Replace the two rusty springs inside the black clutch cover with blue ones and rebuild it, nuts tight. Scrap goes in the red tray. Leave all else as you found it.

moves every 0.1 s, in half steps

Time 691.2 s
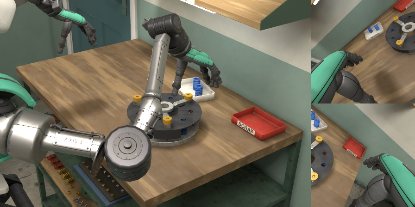C529 R525637524500600501585499553096t515488623i521606624m504606625r487607622l472604602e485634440 L436638595499600500416500446096t515512623i521394624m504394625r487393622l472396602e349626620

hold
hold
R500500503503500500500
R498500507508502503500
R498500510512504505500e498500489
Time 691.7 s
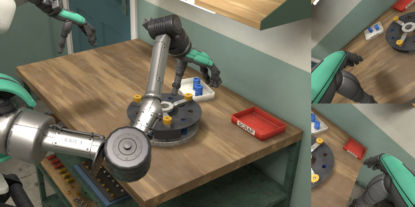C529 R525637525499600504585499553096t515488623i521606624m504606625r487607622l472604602e485635440 L436638595499600500416500446096t515512623i521394624m504394625r487393622l472396602e349626620

R495498512519504507500e497494479
R493498517525506510500e496494474
R492498521530508513500e493496471 L499498498
R491494524536510517500e492494467
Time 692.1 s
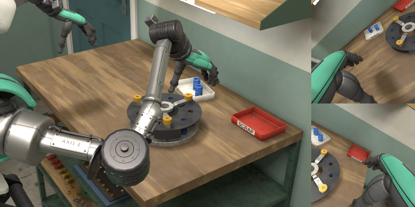C529 R523637529493597522587496548096t515488623i521606624m504606625r487607622l472604602e485634436 L436638595499600500416500446096t515512623i521394624m504394625r487393622l472396602e349626620

R488490523541510523500e491494463
R486486523546512529500e489496460
R484480522552516535500e486496457
R483472520555518539500e483492454
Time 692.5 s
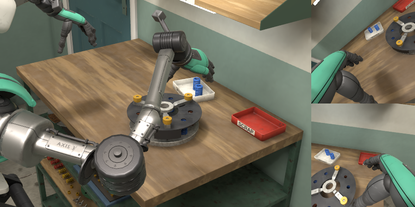C529 R520633535478582554592499539096t515488623i521606624m504606625r487607622l472604602e482632428 L436638595499600500416500446096t515512623i521394624m504394625r487393622l472396602e349626620

R485466513559520547500e481494450
R488456508564522553500e477490446
R490446504569524564500e475488447
R481436509573520580500e479488457
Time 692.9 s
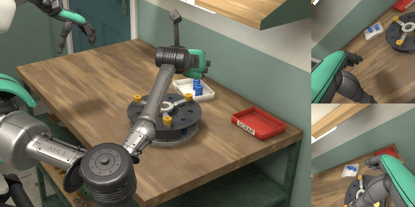C529 R517622538465537586594520529096t515488623i521606624m504606625r487607622l472604602e478630418 L436638595499600500416499446096t515512623i521394624m504394625r487393622l472396602e349626620

R469428519570512595500e487494476
R463428530565504605500e499500498
R471430531562500611500e504500507
R487438525557500617500e505502509
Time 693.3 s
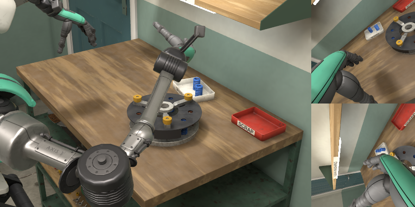C529 R511605544467468588563562547096t515488623i521606624m504606625r487607622l472604602e477630416 L436638595499600500416500446096t515512623i521394624m504394625r487393622l472396602e349626620

R508444515554502623500e505502509
R525458507551502625500e505502509
R540478503546504629500e505502509
R552500499543506632500e504502507
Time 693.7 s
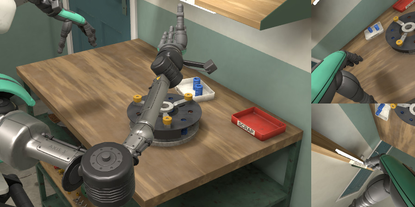C529 R518596545517429569501570572096t515488623i521606624m504606625r487607622l472604602e478630417 L436638595499600500416500446096t515512623i521394624m504394625r487393622l472396602e349626620

R560522498539508633500
R561548497536512633500
R554572498532514631500
R546588497530516628500
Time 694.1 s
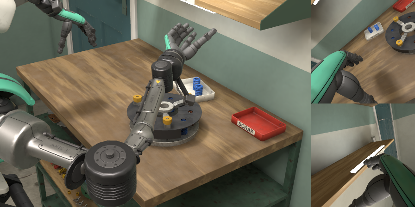C529 R533608543577459549460527587096t515488623i521606624m504606625r487607622l472604602e479630419 L436638595499600500416500446096t515512623i521394624m504394625r487393622l472396602e349626620

R538592498526520624500
R534588505523526618500e513488524
R526574512518532609500e519478537
R516566512514538602500e520472544
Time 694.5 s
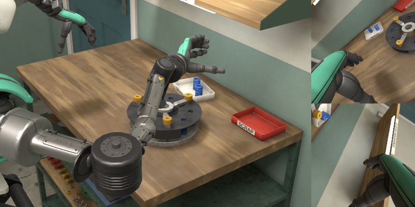C529 R540627544592524530473482595096t515488623i521606624m504606625r487607622l472604602e481629424 L436638595499600500416500446096t515512623i521394624m504394625r487393622l472396602e349626620

R506562500510542597500e516472539
R503558476512548596500e508474522
R504552446515556593500e502478506
R500544431517560586500e498484491
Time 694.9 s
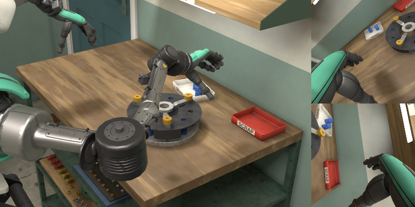C529 R540641537565576508524470592096t515488623i521606624m504606625r487607622l472604602e483624429 L436638595499600500416499446096t515512623i521394624m504394625r487393622l472396602e349626620

R495534427516560576500e496486490
R487528434513556566500e495488488
R483518444510550557500
R479514452507544550500
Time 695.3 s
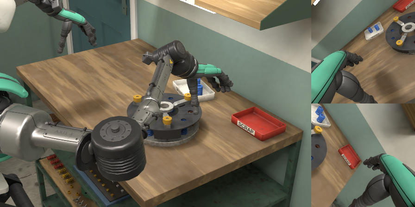C529 R535647524526597501566482573096t515488623i521606624m504606625r487607622l472604602e482621426 L436638595499600500416500446096t515512623i521394624m504394625r487393622l472396602e348626620

R477512459504538541500
R481508466502532533500
R485504476501524526500
R488502484501518520500
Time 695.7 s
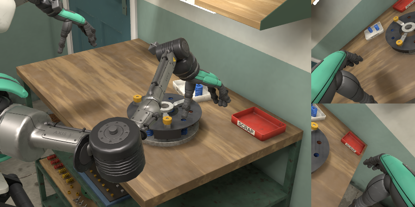C529 R531649518504600500582497557096t515488623i521606624m504606625r487607622l472604602e482621425 L436638595499600500416499446096t515512623i521394624m504394625r487393622l472396602e348626620

R491500489501510513500
hold
hold
hold
R500500500 B501502500
